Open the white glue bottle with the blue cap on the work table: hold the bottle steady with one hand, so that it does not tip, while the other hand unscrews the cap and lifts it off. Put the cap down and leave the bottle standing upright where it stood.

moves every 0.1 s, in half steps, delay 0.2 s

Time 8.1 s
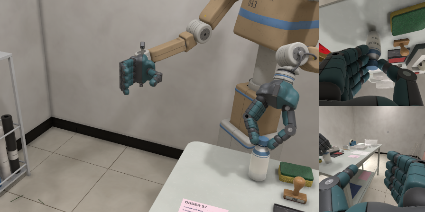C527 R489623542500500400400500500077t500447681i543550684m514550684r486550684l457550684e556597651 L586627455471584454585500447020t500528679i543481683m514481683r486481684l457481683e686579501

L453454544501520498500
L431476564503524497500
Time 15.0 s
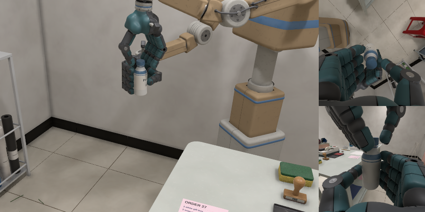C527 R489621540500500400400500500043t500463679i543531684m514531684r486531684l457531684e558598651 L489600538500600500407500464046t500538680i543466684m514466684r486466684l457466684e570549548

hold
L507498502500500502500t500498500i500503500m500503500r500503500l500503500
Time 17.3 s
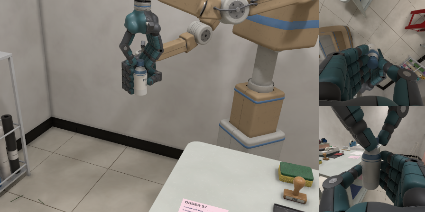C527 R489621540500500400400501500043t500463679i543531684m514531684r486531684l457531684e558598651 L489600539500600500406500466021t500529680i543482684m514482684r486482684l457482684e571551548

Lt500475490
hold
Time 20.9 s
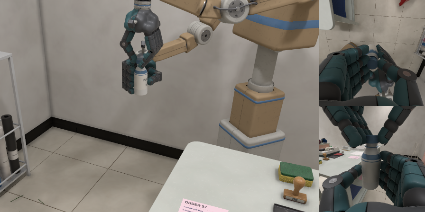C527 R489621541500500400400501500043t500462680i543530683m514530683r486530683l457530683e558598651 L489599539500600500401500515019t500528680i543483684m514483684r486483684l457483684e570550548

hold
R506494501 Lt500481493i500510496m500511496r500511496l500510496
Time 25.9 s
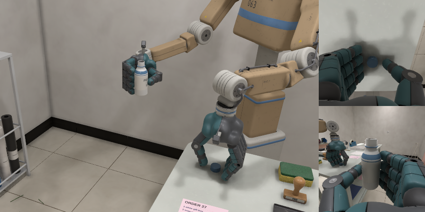C527 R490621540500500400400500500043t500462680i543530683m514530683r486530683l457530683e558598651 L556653459500600500407500537067t500551680i543457683m514457683r486457683l457457683e626584506

L478400544498538511500t500498500i500497500m500497500r500497500l500497500
L463410560499544513500t500496500
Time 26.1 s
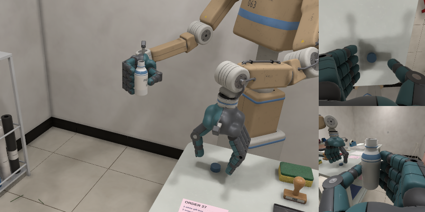C527 R490621540500500400400500500043t500462680i543530683m514530683r486530683l457530683e558598651 L555643461497600499410498544085t500560680i543449683m514449683r486449683l457449683e628583505

L456422572497546515500t500496500
L453426577496548519500
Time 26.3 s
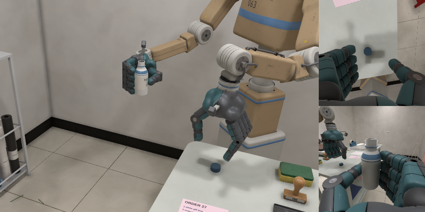C527 R490621540500500400400500500043t500462680i543530683m514530683r486530683l457530683e558598651 L551633466493600499418495557086t500559680i543447683m514447683r486447683l457447683e628584504

L453428579495548522500
L453428577491548523500
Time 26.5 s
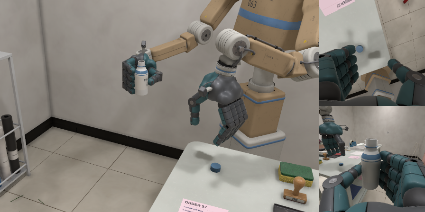C527 R490621540500500400400500500043t500462680i543530683m514530683r486530683l457530683e558598651 L546625473487599499430491571084t500557680i543447683m514447683r486447683l457447683e628585506

L453428579489548523500
L453430579489546523500
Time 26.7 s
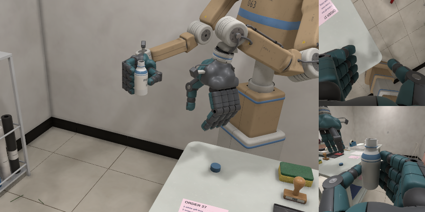C527 R490621540500500400400500500043t500462680i543530683m514530683r486530683l457530683e558598651 L540617482478598499445488583083t500557680i543447683m514447683r486447683l457447683e627586507

L451432580487542524500
L451434578487538524500
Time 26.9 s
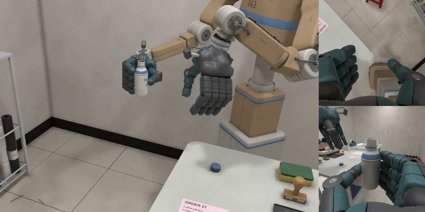C527 R490621540500500400400500500043t500462680i543530683m514530683r486530683l457530683e558598651 L533608492467594499466489594083t500557680i543447683m514447683r486447683l457447683e624587509

L450440582487534522500
L447450587488528519500
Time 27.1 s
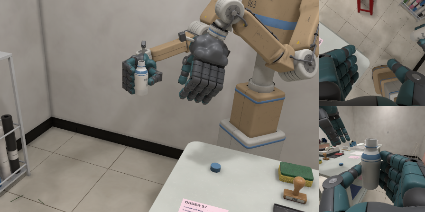C527 R490621540500500400400500500043t500462680i543530683m514530683r486530683l457530683e558598651 L529603498461592499478492597083t500557680i543447683m514447683r486447683l457447683e621588513

L444462592490522519500
L442472592492516516500
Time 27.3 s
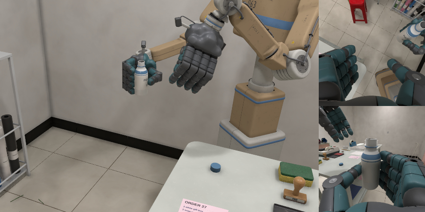C527 R490621540500500400400500500043t500462680i543530683m514530683r486530683l457530683e558598651 L522596507454589500491496599083t500557680i543447683m514447683r486447683l457447683e615590519

L440484595495510514500
L440494595498504511500
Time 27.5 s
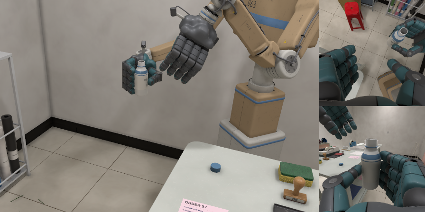C527 R490621540500500400400500500043t500462680i543530683m514530683r486530683l457530683e558598651 L514592519447585500500500600083t500556680i543447683m514447683r486447683l457447683e609592528

L451500580
L466500557501498504500
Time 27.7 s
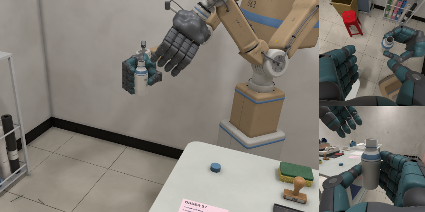C527 R490621540500500400400500500043t500462680i543530683m514530683r486530683l457530683e558598651 L509592527444583500502501600083t500556680i543447683m514447683r486447683l457447683e603593539

L483500531
hold
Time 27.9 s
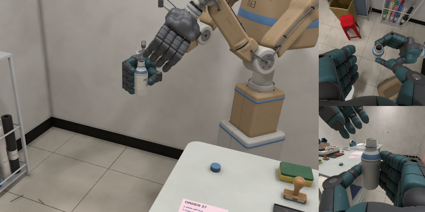C527 R489621540500500400400500500043t500462680i543530683m514530683r486530683l457530683e558598651 L503592534443582500501501600083t500556680i543447683m514447683r486447683l457447683e600594547

hold
hold
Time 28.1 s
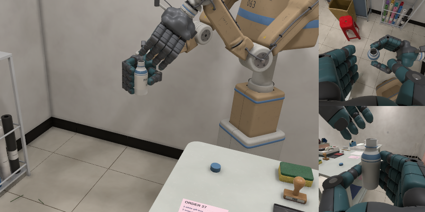C527 R489621541500500400400500500043t500462680i543530683m514530683r486530683l457530683e558598651 L501592537443582500501501600083t500556680i543447683m514447683r486447683l457447683e599594548

L499512502502500501500t500497500i500502500m500502500r500502500l500502500
L491530504503500503500t500494500i500505500m500505500r500505500l500505500
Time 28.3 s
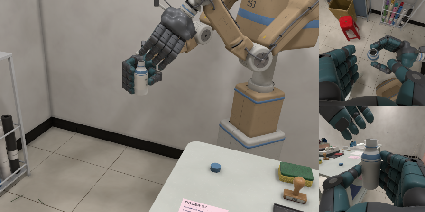C527 R490621540500500400400500500043t500462680i543530683m514530683r486530683l457530683e558598651 L501592537442582500501501600083t500556680i543447683m514447683r486447683l457447683e600594548

L483548506503500503500
L477556508503498503500t500494500i500505500m500505500r500505500l500505500
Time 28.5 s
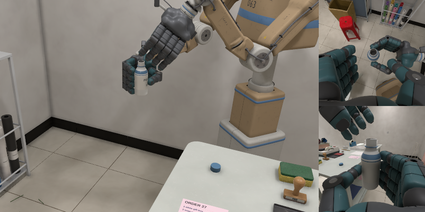C527 R490621540500500400400500500043t500462680i543530683m514530683r486530683l457530683e558598651 L501595537442581501501500600081t500556680i543448683m514448683r486448683l457448683e601595549

L475562506t500495500i500505500m500505500r500505500l500505500
L472560503500500502500t500495500i500505500m500505500r500505500l500505500
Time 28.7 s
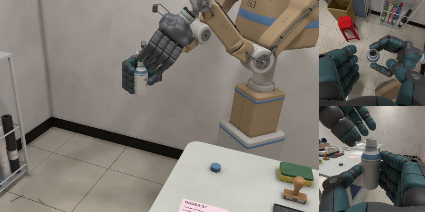C527 R490621540500500400400500500043t500462680i543530683m514530683r486530683l457530683e558598651 L498601537441581502501498600075t500552680i543451683m514451683r486451683l457451683e602597551

L476548504t500495500i500505500m500505500r500505500l500505500
L484534504t500495500i500505500m500505500r500505500l500505500
